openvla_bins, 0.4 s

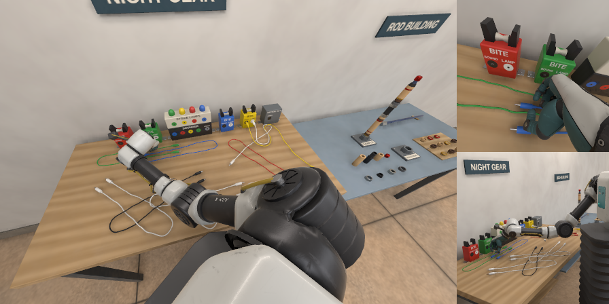R -409 7 777, -40 64 66, -4 -73 68, 9, tips 17 30 105, 18 64 107, 7 43 73, -10 40 65, -21 39 59. Base. Head -51 49. Camera 627, 2 -65 -76

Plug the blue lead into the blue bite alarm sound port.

121 137 144 124 106 102 25 128 126 129 127 131 129 128 128 130 128 128 130 128 128 130 128 128 128 128 128
